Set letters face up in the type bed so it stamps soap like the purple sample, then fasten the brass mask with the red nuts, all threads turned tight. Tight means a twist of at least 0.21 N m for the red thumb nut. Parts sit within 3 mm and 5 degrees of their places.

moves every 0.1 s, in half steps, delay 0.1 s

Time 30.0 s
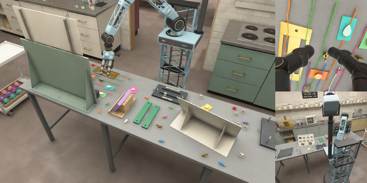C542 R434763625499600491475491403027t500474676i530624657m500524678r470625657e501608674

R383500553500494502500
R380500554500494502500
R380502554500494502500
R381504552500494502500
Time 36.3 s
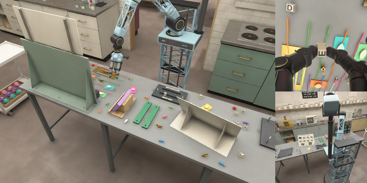C542 R459762614497600491469491405012t500482676i530594677m500517678r470594676e515601665

R624498446500506498500
R624500445500506498500
R624500445500506500500
R624500446500506498500
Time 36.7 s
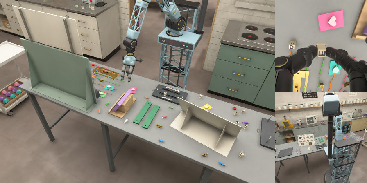C542 R486762602497600492465491407012t500482676i530594677m500517678r470594677e529596655

R622498446500504498500
R617500447500504498500
R615502449500506500500
R613500448500506500500e566496469
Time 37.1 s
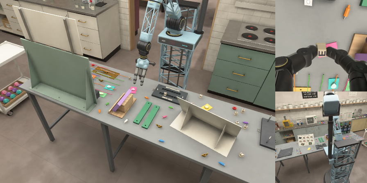C542 R512762590497600492461491408012t500482676i530594677m500517678r470594677e545594646

R613500450500504500500e559498474
R610502452500504500500e561502472
R613510450500506498500
R617522447
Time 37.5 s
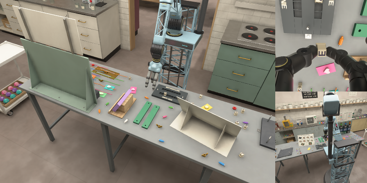C542 R536763579496600492457491410012t500482676i530594677m500517678r470594677e559593639

R604538453498504500500
R581554464
R552560478
R522552490
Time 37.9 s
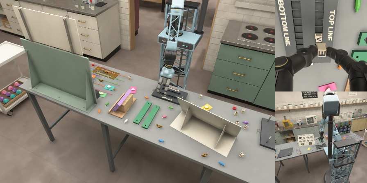C542 R558771570496600492455491411012t500482676i530594677m500517678r470594677e573599628

R505536497
hold
hold
R500500500500500500500
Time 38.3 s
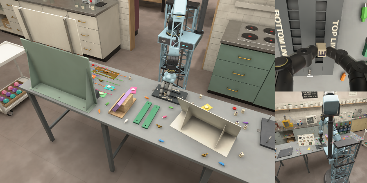C542 R561779568496600492455491411012t500482676i530594677m500517678r470594677e574605622

hold
R498500500
hold
hold
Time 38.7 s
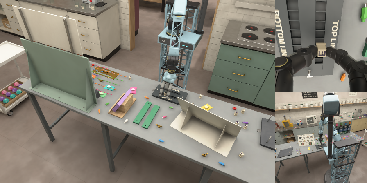C542 R561779568496600492455491411012t500482676i530594677m500517678r470594677e574605622

R500498502
R498498502
hold
hold
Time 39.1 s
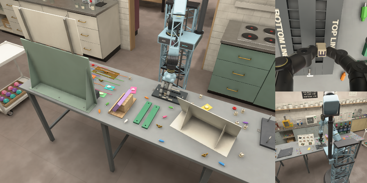C542 R561778568496600492455491411012t500482676i530594677m500517678r470594677e574604622

hold
R500512500
R500524500500498500500
R500528498
R500522500
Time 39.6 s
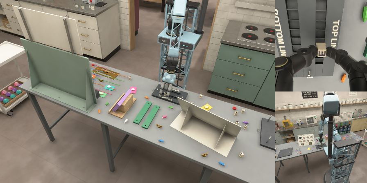C542 R561781568496600492455491411012t500482676i530594677m500517678r470594677e573606620

R500516502
R500510500
R500508500
R500508500
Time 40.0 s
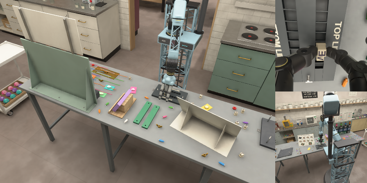C542 R561785568496600492455491411012t500482676i530594677m500517678r470594677e573609618

R500508502
R500508500
R500510500
R500510500
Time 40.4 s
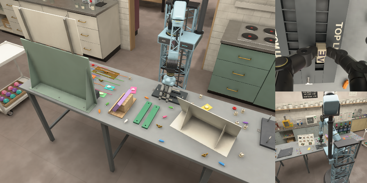C542 R561787568496600492455491411012t500482676i530594677m500517678r470594677e573610617

hold
hold
Rt500503499m500494498
Rt500499500m500499500
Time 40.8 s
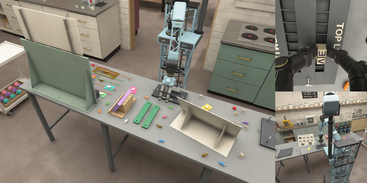C542 R561788568496600492455491411012t500482675i530594677m500518678r470594677e572611616

Rm500501500
Rt500499500
Rt500498500m500500499
Rm500500499
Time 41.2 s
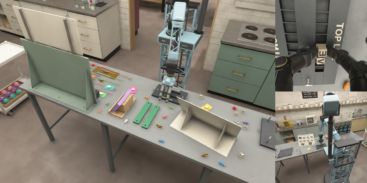C542 R561788568496600492455491411014t500482675i530594677m500520678r470594677e572611616

Rt500493500i500502499m500504499r500502499
R500502500t500491501i500516492m500505500r500516492
Rt500490501i500517491r500517491
Rt500490502i500517490m500501501r500517490
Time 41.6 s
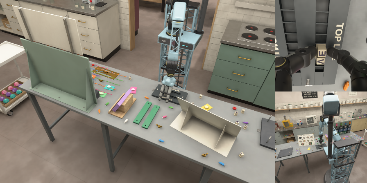C542 R561788568496600492455491411020t500479674i530598675m500522677r470598675e572611616

Rt500491502i500513491r500513491
R500502502t500492502i500512490r500512490
R500492502i500510491r500510491
R500478502t500494502i500505495r500505495
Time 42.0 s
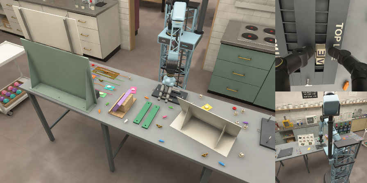C542 R561788568496600492455491411026t500474675i530619662m500524678r470619662e572611616

R492456507500502500500t500500501
R480436516500508500500t500504500i500508493r500508493
R454434533500522500500t500505499
R425448556500542500500i500505496r500505496
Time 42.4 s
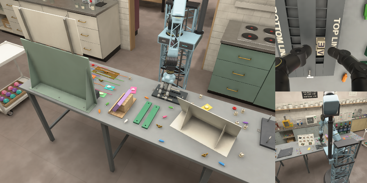C542 R559779570496600492453491412030t500470677i530619662m500524678r470619662e572605622

R403468570500556500500i500502498r500502498
R394482576502564500500
R394490578502566500500
R394494578502566500500
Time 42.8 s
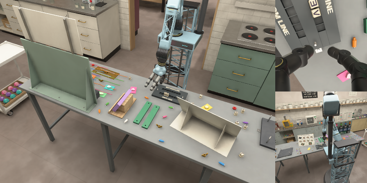C542 R540771583494600494424491436027t500473676i530624657m500524678r470624657e567597632

R391496579500564500500
R391498579500564500500
R392498577502564500500
R394498578502564502500
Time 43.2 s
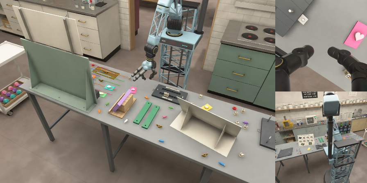C542 R517770600492600497402492480027t500473676i530625657m500524678r470625657e557596637

R394498578502564502500
R392500577502564500500
R399504573502556500500
R413510563502540502500
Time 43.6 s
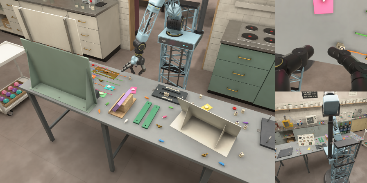C542 R494770617492600502404492528027t500473676i530625657m500524678r470625657e547598639

R439516546500522502500
R466524526500510502500
R486522509
R498512502
